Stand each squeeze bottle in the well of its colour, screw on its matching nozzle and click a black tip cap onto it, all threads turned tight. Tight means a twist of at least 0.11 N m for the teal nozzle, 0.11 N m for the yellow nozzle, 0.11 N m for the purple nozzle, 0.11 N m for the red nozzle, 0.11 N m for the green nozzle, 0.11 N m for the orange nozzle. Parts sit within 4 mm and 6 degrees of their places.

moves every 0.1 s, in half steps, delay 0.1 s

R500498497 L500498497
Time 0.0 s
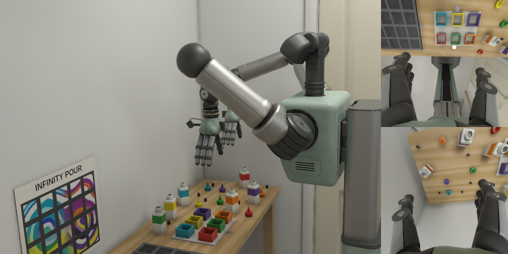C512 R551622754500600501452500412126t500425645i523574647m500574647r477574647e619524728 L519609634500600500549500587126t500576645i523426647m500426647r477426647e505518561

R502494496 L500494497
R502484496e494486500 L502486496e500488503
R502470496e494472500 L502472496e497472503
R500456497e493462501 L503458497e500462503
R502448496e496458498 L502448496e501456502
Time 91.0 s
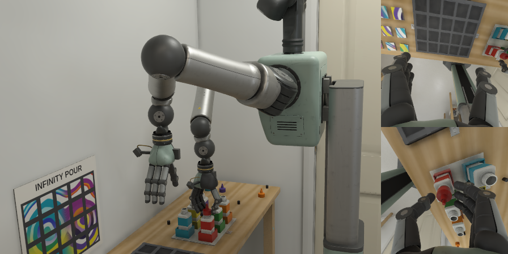C512 R511659632500600500415500553039t500471645i523527646m500528647r477527647e521536685 L479615565500600500538500592126t500576645i523426647m500426647r477426647e488512498

R503498500500486500500
hold
hold
R503500500t500501501i500499501m500497500r500498500
R504500499t500504501i500496501m500494500r500495500
R504500499t500508500i500492500m500491500r500491500
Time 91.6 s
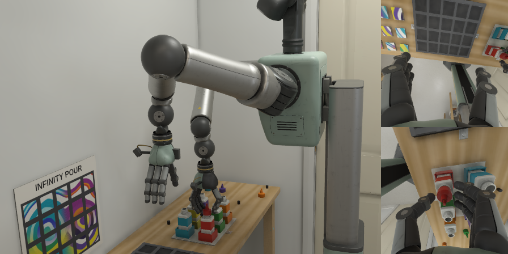C512 R511659632500600500412500548036t500472645i523526647m500526647r477526647e521536684 L479615565500600500538500592126t500576645i523426647m500426647r477426647e488512498

Rt500505500i500494500m500494500r500495500
Rt500506500i500494500m500494500r500495500
R503500500498506501500t500502500i500499500m500497499r500499500
R503500500500532500500t500505498i500499499m500496498r500498499
R503500500500564500500t500508497i500498499m500494498r500497499
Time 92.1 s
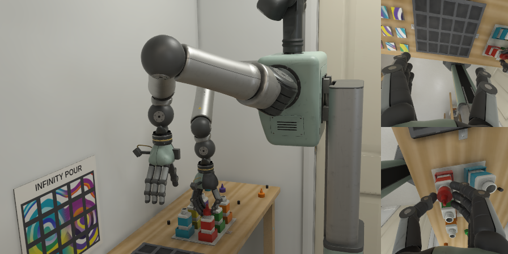C512 R512659632500600500414500552029t500476646i523519647m500523648r477519647e521536685 L479615565500600500538500592126t500576645i523426647m500426647r477426647e488512498

R501500502500592500500t500509497i500497499m500493498
R500498500500606500500i500497499m500491498r500497499
R500498500502614499500
R501500502502616499500m500490498
R501500502500616500500i500499500r500499500
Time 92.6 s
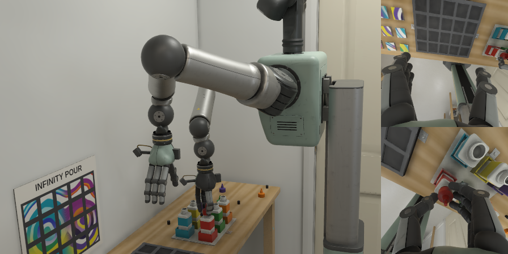C512 R511659632501600500501500600027t500479645i523516645m500524647r477516645e523545690 L479615565500600500538500592126t500576645i523426647m500426647r477426647e488512498

R501498502500614500500
R501500502500614500500
R500500503502618499500e509528511
R500498503502614499500
R501498502503614500500i500499500m500489497r500499500
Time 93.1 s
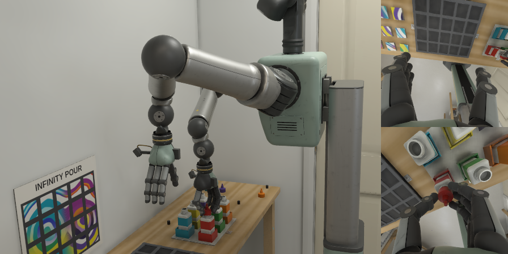C512 R511659632501600500588500547027t500479645i523516645m500524648r477515645e527554695 L479615565500600500538500592126t500576645i523426647m500426647r477426647e488512498

R503500503501618502500
R503500503500618500500
R503500503500614500500e503504503
R504500502500614500500e498494501
R504498502502616499500e499498498
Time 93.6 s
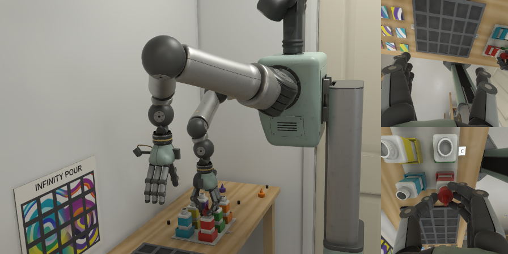C512 R511660632500600500583500444027t500479645i523515645m500524648r477514645e528558696 L479615565500600500538500592126t500576645i523426647m500426647r477426647e488512498

R504498502502618499500e499498498
R504498502500616500500e501500502
R504500502500614500500e500496503
R504500502500616500500
R506498500500616500500e501500502
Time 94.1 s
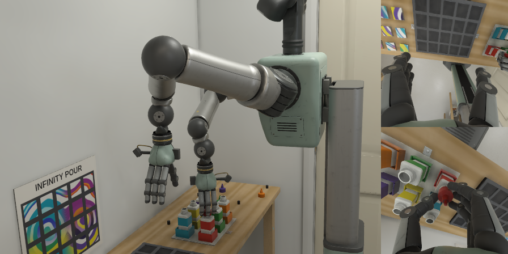C512 R511660632500600500489500401027t500479645i523515645m500524648r477514645e529559697 L479615565500600500538500592126t500576645i523426647m500426647r477426647e488513498

R506498500502616499500e499498498
R504498499502614499500e499500498
R504500499500616500500e497496497
R503500500500616500500
R503498500500598500500
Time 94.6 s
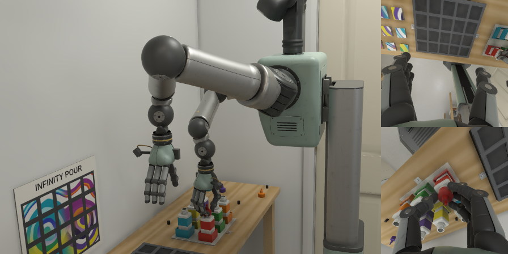C512 R512660632500600500407500463027t500479645i523515645m500524648r477514645e529559696 L479615564500600500538500592126t500576645i523426647m500426647r477426647e488512498

R503498500500576500500
R503498500500542500500e500504497
hold
R503500500500502500500
hold
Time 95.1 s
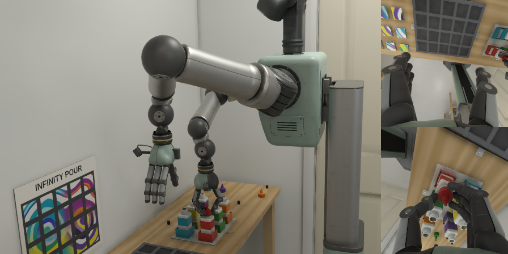C512 R512660632500600500400500498027t500479645i523515645m500524648r477514645e529561697 L479615565500600500538500592126t500576645i523426647m500426647r477426647e488512498

hold
R504498502500502500500t500504499m500492498
R504498502500496500500t500501500m500498500
R501498502500468500500t500499500m500501500
R501498502500434500500i500501500r500501500
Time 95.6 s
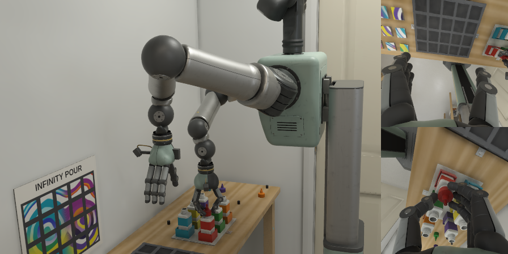C512 R512660632500600500401500489029t500478645i523515645m500525648r477514645e529560697 L479615565500600500538500592126t500576645i523426647m500426647r477426647e488512498

R501498502498406501500t500499500i500502500m500501500r500502500
R503498503498388501500t500499500m500501500e489470494
R503498503500384500500t500496500i500505500m500504500r500505500
R500498503500384500500t500492500i500510501m500505500r500510501
R501500502498384501500t500494500m500503499r500510501e489468491
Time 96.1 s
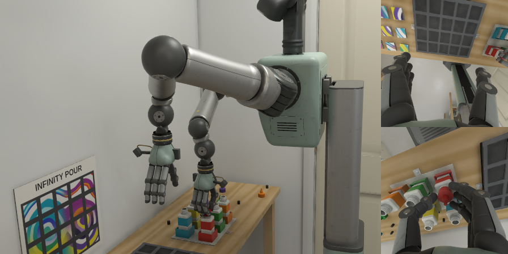C512 R511660632500600500455500411036t500474645i523520646m500528648r477519646e527554695 L479615565500600500538500592126t500576645i523426647m500426647r477426647e488512498

R501498502498382501500t500497500i500507501m500500499
R501498502498386501500t500499500
R501498502500384500500i500502500r500502500
R501498502500384500500e486464478
R500498500498386501500i500501500m500499500
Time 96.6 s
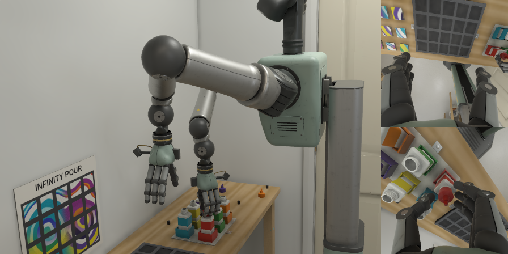C512 R511660633500600500550500413040t500471645i523526647m500528647r477526646e524547692 L479615565500600500538500592126t500576645i523426647m500426647r477426647e488512498

R502498499498382501500
R503498500500382500500
R502498499500382500500
R502498499498382501500e495488488
R504500499498382501500e500500500
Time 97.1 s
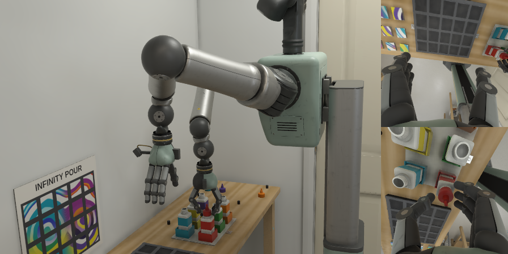C512 R511660632500600500599500516039t500471645i523527646m500528647r477527646e521538686 L479615564500600500538500592126t500576645i523426647m500426647r477426647e488512498

R504500499498382501500e500502500
R503498500498382501500e498494494
R503498500498386501500e498494494
R504500499500384500500e499500498
R506500500500386500500e501506504
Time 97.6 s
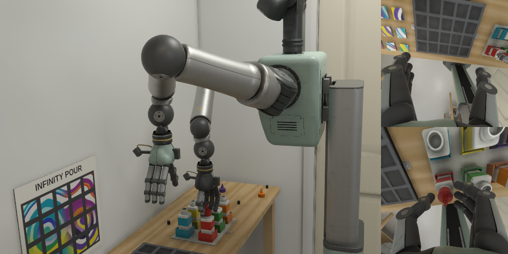C512 R511660632500600500531500595039t500471645i523527646m500528647r477527646e521537685 L479615565500600500538500592126t500576645i523426647m500426647r477426647e488512498

R504498502498402501500e505514512
R504498502498424501500
R504498502500458500500
hold
hold
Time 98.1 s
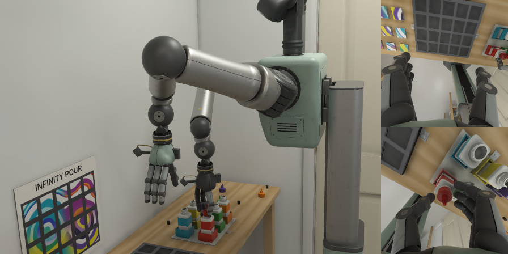C512 R511660632500600500474500597039t500471645i523527646m500528647r477527646e521538685 L479614565500600500538500592126t500576645i523426647m500426647r477426647e488513498

hold
R503502500t500502500i500499500m500497500r500499500
Rt500505500i500495500m500494500r500495500
R503502500t500509500i500492500m500491500r500492500
R503500500t500511500i500489500m500489500r500489500
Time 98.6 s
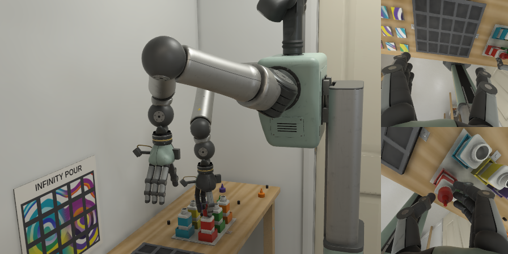C512 R511660632500600500474500597031t500475645i523523646m500523647r477523646e521538685 L479615565500600500538500592126t500576645i523426647m500426647r477426647e488513498

Rt500505500i500495500m500494499r500491500
R503498500500506500500t500499500i500495500m500499499r500496500
R502500499500532500500t500504499i500499500m500494498r500501500
R500500500500564500500t500511496i500496499m500491498r500499499
R501498502500590500500t500518494i500494498m500489497r500495498
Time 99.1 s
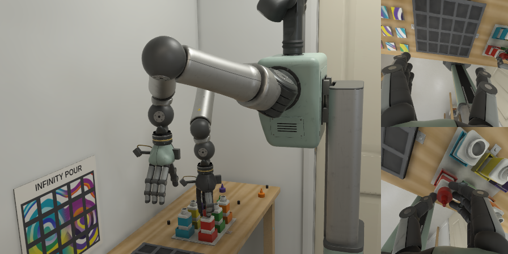C512 R511660631500600500499500600028t500477645i523516646m500523647r477517646e521541687 L479615564500600500538500592126t500576645i523426647m500426647r477426647e488513498

R501500502500606500500t500519493i500493498m500487497r500493498
R500500503500614500500t500516494i500495498m500485495
R500498503500616500500i500497499m500481495
R500498503502616499500i500498499m500479494r500498499
R500500503502616499500i500498499
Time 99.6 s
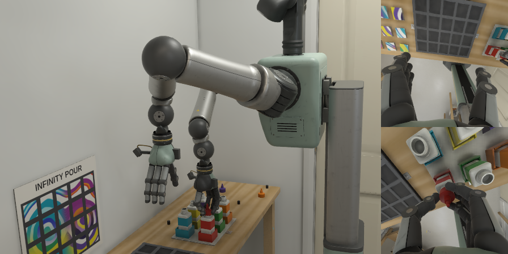C512 R511660632501600500586500551026t500483644i523510644m500526648r477510644e525550692 L479615565500600500538500592126t500576645i523426647m500426647r477426647e488513497

R501500504501614502500
R503500503501614502500e512524514
R504498505500616500500
R503498503500616500500
R504500505502614499500
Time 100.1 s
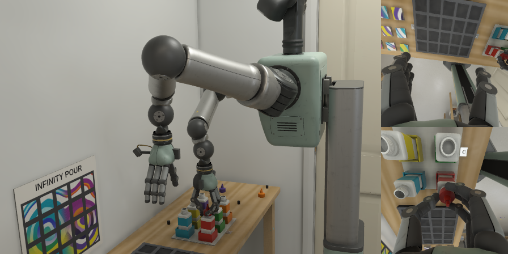C512 R511660632500600499585500448026t500483644i523510644m500526648r477509644e528558696 L479615565500600500538500592126t500576645i523426647m500426647r477426647e488512498

R504500505502614499500e503504503
R505500503502614499500e499496498
R504498502503610500500e503506503
R506498500501596502500t500512495i500499500m500478493e499498498
R507500502500580500500
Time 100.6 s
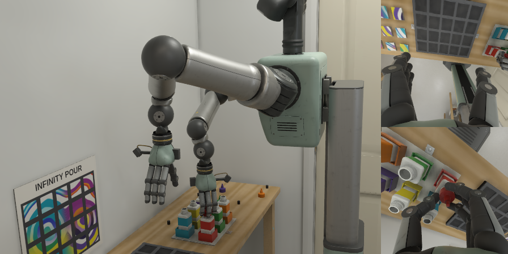C512 R511661633500600500500500400026t500482644i523510644m500526648r477509644e529559697 L479615564500600500538500592126t500576645i523426647m500426647r477426647e488512498

R504498502500560500500e501502502
R504500502500550500500
R504498502503544500500e497498497
R504498502502542499500e492484494
R503500500500542500500
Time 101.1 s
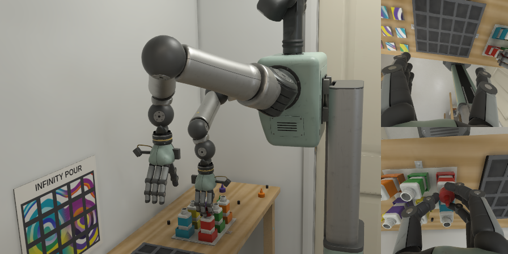C512 R512661633500600500458500409026t500482644i523509644m500526648r477509644e529560697 L479614565500600500538500592126t500576645i523426647m500426647r477426647e488512498

R503500500500540500500
R504498502500498500500
R501498502
hold
hold
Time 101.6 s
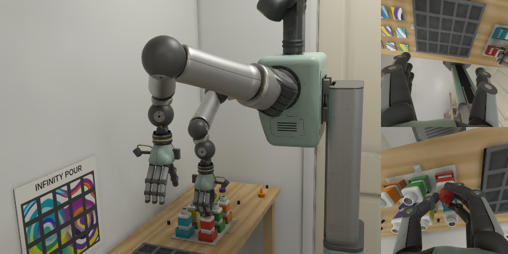C512 R512661633500600500448500414026t500482644i523509644m500526648r477509644e529559697 L479615565500600500538500592126t500576645i523426647m500426647r477426647e488512498

hold
R503500500500502500500t500511496m500482495
Rt500505498m500491498
R503498500t500499500m500500501
R502498499i500501500m500501500r500501500
Rt500499500
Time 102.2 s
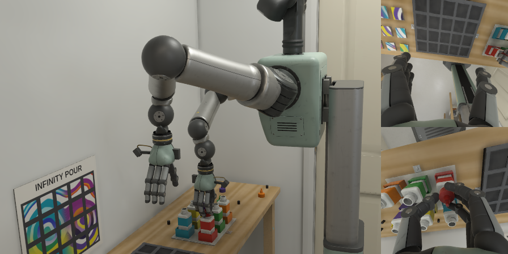C512 R511661633500600500448500415029t500480645i523509644m500527649r477509644e529559697 L479615565500600500538500592126t500576645i523426647m500426647r477426647e488512498

Ri500502500m500501499r500502500
Rt500498500i500503500m500501499r500503500
R502498499t500494500i500509501m500505499r500508501
R502496499t500489500i500517502m500506499r500514502
R503490500500498500500t500488500i500518502m500507499r500517502
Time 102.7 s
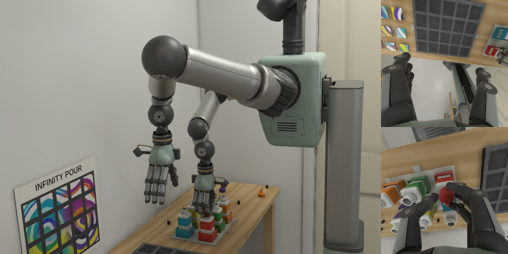C512 R511661632500600500448500415038t500476645i523517645m500531648r477517645e529559696 L479615565500600500538500592126t500576645i523426647m500426647r477426647e488512498

R503472503t500487500i500517501m500508499r500518502
R502452506t500487500i500515501m500509499r500516501e493452504
R502444514i500511501r500512501e494434508
R501448528m500503500e507442523
R497458558m500499500e529458549
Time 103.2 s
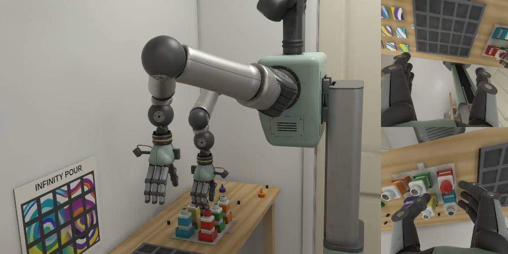C512 R511649635500600500448500414063t500461645i523538647m500541647r477538647e529547699 L479615564500600500538500592126t500576645i523426647m500426647r477426647e488512498

R497470588
R495480610m500498500
R494490619500498500500
R493498623
R491506621e565488557
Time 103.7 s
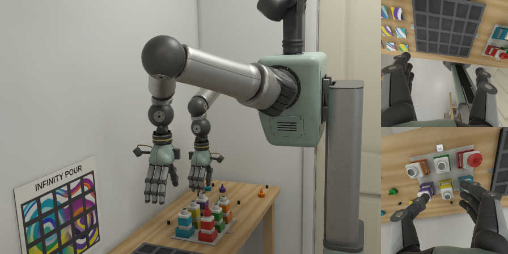C512 R509645664500600499449499414062t500459645i523538647m500540647r477539647e545542719 L479615565500600500538500592126t500576645i523426647m500426647r477426647e488512498

R493514620501498502500e565500547
R493522617e558512540
R493530617500498500500e550516531
R493540614500498500500e535516520
R494552606
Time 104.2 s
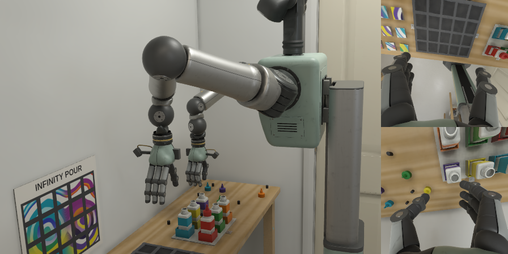C512 R506652696500600499451499413062t500459645i523538647m500539647r477539647e561543729 L479614565500600500538500592126t500576645i523426647m500426647r477426647e488512497

R495566597501498502500
R498574574
R498574552
R498560528
R501544510
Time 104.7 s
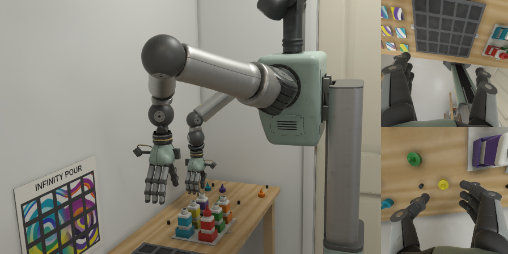C512 R505671714500600499451500413062t500459645i523538647m500539647r477539647e562553728 L479615565500600500538500592126t500576645i523426647m500426647r477426647e488512498

R501524502
hold
hold
hold
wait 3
R500496497
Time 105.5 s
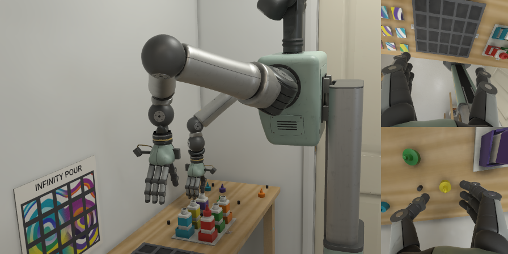C512 R505674715500600500451500413062t500459645i523538647m500539647r477539647e561555728 L479615565500600500538500592126t500576645i523426647m500426647r477426647e488512498

hold
hold
hold
R500520497t500504500i500496500m500496500r500496500
R499540496t500507500i500493500m500493500r500493500e476522484
R502544496t500510500i500490500m500490500r500490500
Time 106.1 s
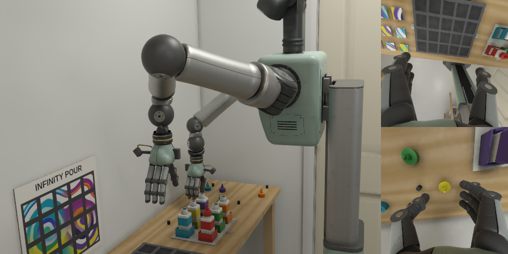C512 R504677714500600500451500413060t500460645i523537647m500538647r477537647e559557726 L479614565500600500538500592126t500576645i523426647m500426647r477426647e488512498

R500536497t500512500i500488500m500489500r500489500
R502528499t500512500i500488500m500488500r500488500
R502520499t500512500i500488500m500488500r500488500
R503510500t500511500i500494500m500489500r500494500
Rt500505500i500494500m500495500r500494500
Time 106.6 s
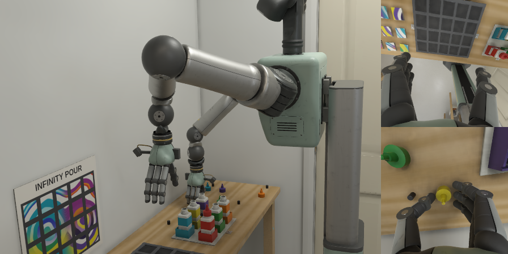C512 R504685714500600500451500413030t500475645i523521647m500523647r477522647e557561724 L479614565500600500538500592126t500576645i523426647m500426647r477426647e488512498

Rt500501499i500499499m500498499r500499499
Rt500503498i500497499m500496498r500498499
Rt500507497i500497498m500494497r500497498
Rm500494498r500497499
Rt500508498i500497499
Rm500493499
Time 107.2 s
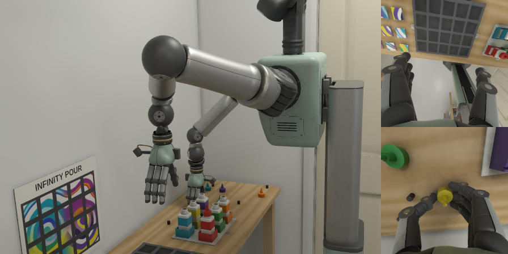C512 R504685714500600500451500413027t500478644i523516645m500523647r477517645e557561724 L479615565500600500538500592126t500576645i523426647m500426647r477426647e488512498

Rt500506498m500492498
Rm500491498r500499500
R503494497500498500500t500505499
R502476493500496500500
R501454486500488500500
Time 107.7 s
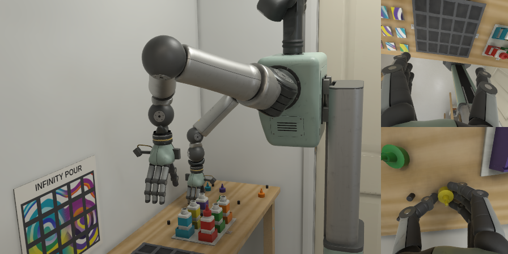C512 R504685714500600500452500412027t500479644i523514645m500524647r477515645e557560725 L479615565500600500538500592126t500576645i523426647m500426647r477426647e488512498

R497434466500462500500
R495422446500434500500
R495426436502416499500
R494430431500406500500e481460493
R495440433500404500500e477464488
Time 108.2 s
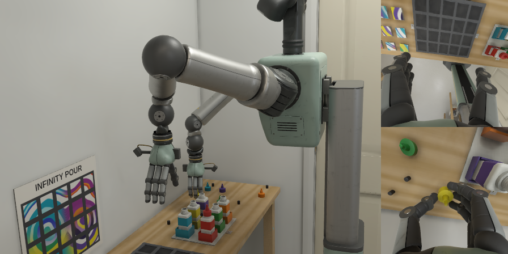C512 R502667701500600500503500400027t500479644i523514645m500523647r477515645e555548726 L479614565500600500538500592126t500576645i523426647m500426647r477426647e488512498

R495446436500402500500e469460482
R495452436500402500500e465462478
R495454433499402498500e462460475
R494456426499402498500e454462463
R491464420500404500500e452464460
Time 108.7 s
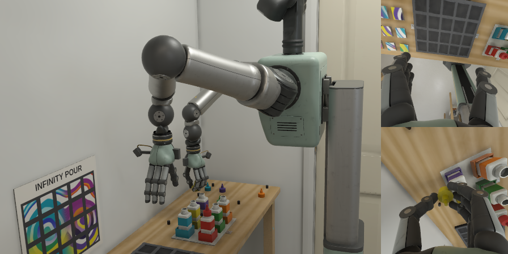C512 R501653683500600500582500443027t500479644i523514645m500523647r477515645e546536719 L479614565500600500538500592126t500576645i523426647m500426647r477426647e488512498

R493478413500410500500e449474454
R492490412498422501500
R498512433499448498500
R496518456500468500500
R500516482
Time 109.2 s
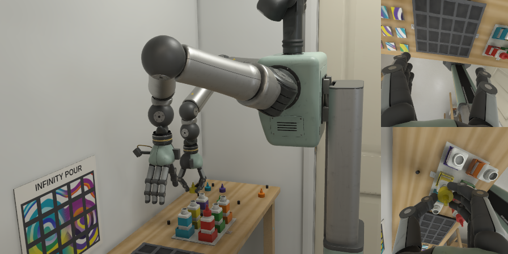C512 R498651663501600501600499507027t500479644i523514645m500523647r477515645e534534707 L479615564500600500538500592126t500576645i523426647m500426647r477426647e488512498

R502506496498498501500
hold
R504498502
Ri500499500m500490497r500499500
hold
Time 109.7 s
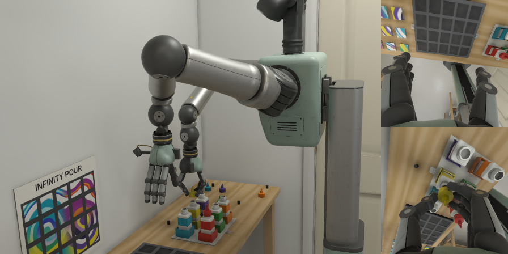C512 R498652661500600500599500511027t500479644i523514645m500523647r477515645e534535707 L479615565500600500538500592126t500576645i523426647m500426647r477426647e488512498

hold
R501504502
R504512502
R504518502
R503520500e497524497
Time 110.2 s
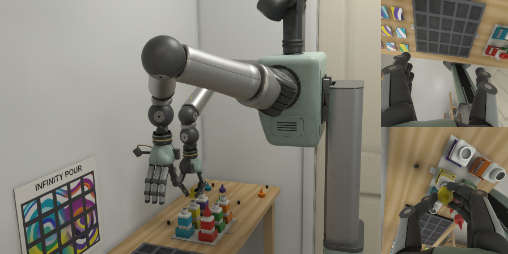C512 R498654661500600500599500511027t500478644i523513645m500523647r477514645e534537707 L479615565500600500538500592126t500576645i523426647m500426647r477426647e488512498

R503518500e501530502
R503512500e500526503
R503506500e501514502
R504506502
hold
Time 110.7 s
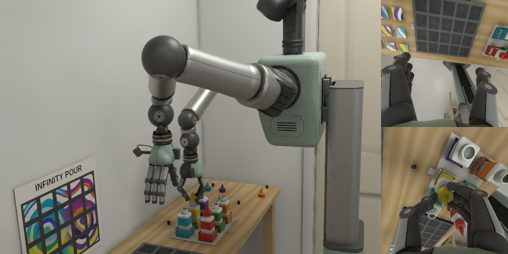C512 R498658661500600500599500511027t500478645i523513645m500523647r477514645e534542708 L479615565500600500538500592126t500576645i523426647m500426647r477426647e488513498

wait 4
R504500502
hold
hold
hold
R503500503500532500500
R503500503500568500500
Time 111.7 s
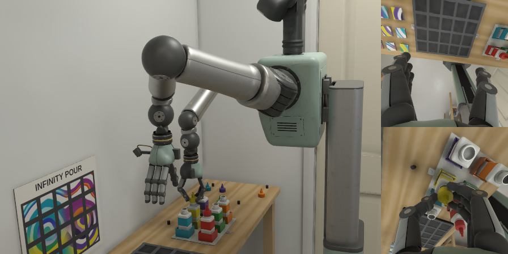C512 R498658661500600500600500508027t500478645i523513645m500523647r477514645e535542708 L479615565500600500538500592126t500576645i523426647m500426647r477426647e488512498

R503500503500594500500
R503500503502608499500
R503500503502614499500e508524506
R504502502500616500500
R504500502500618500500
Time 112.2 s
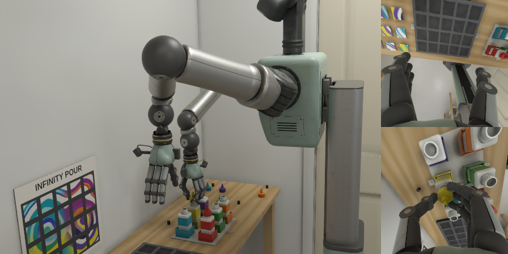C512 R498658662500600500565500424027t500478645i523513645m500523647r477514645e538550711 L479615565500600500538500592126t500576645i523426647m500426647r477426647e488512498

R505500503502618499500
R505502503502616499500e508524503
R506500500500618500500
R506500500500618500500
R506502500502618499500e510526502
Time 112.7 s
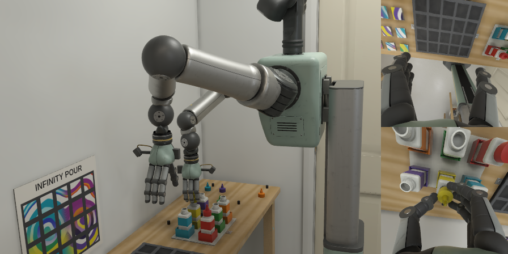C512 R499659662500600500461500408027t500478645i523513645m500523647r477514645e542557713 L479615565500600500538500592126t500576645i523426647m500426647r477426647e488512498

R504500499502616499500e497502497
R504500499502616499500
R504500499502616499500e499502498
R504500499500616500500e495494497
R503500497501598502500
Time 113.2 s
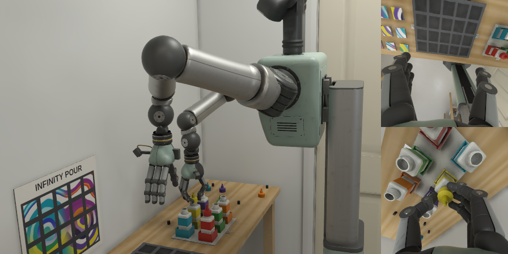C512 R499659662500600500400500492027t500478645i523513645m500523647r477514645e542558713 L479615565500600500538500592126t500576645i523426647m500426647r477426647e488513498

R503500497500578500500
R503500500500544500500
R501500502500516500500
R503500500
hold
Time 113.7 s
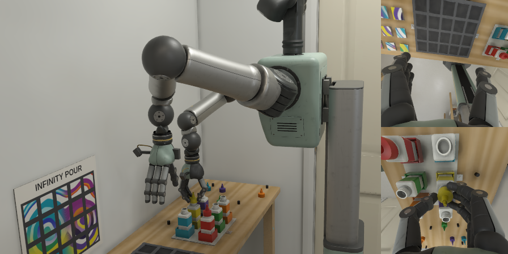C512 R499659662500600500408500539027t500478645i523513645m500523647r477514645e543560713 L479615565500600500538500592126t500576645i523426647m500426647r477426647e488513497

Rt500505499m500493498
R503500500500500500500t500502500m500497500
R503500500500496500500t500499500m500501500
R504500502500468500500i500501500r500501500
R503500503500434500500t500499500i500502500m500501500r500502500
R501498502500408500500t500498500e488474495
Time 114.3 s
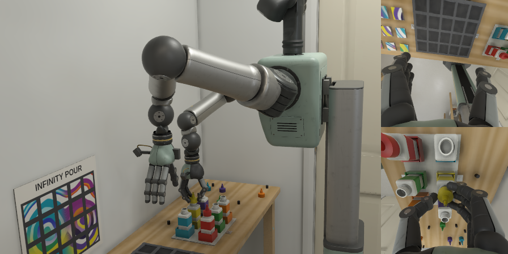C512 R500659662500600500403500523030t500477645i523514645m500525647r477515645e542559713 L479615565500600500538500592126t500576645i523426647m500426647r477426647e488513497

R500498500498392501500t500497500i500504500m500503500r500504500
R501498502498386501500t500494500i500509501m500506500r500509501
R501498502498384501500i500511501m500505500r500510501
R500496500498384501500i500509501e484468490
R501498502500384500500m500500499r500505501
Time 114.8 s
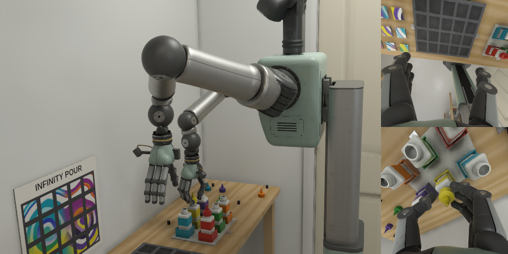C512 R499659662500600500429500429040t500472645i523523646m500530647r477523646e539551712 L479615565500600500538500592126t500576645i523426647m500426647r477426647e488513497

R501498502500382500500i500503501m500498500
R500498500498384501500
R500498500498386501500r500501500e485472486
R501498502500384500500m500499500
R500498500498384501500
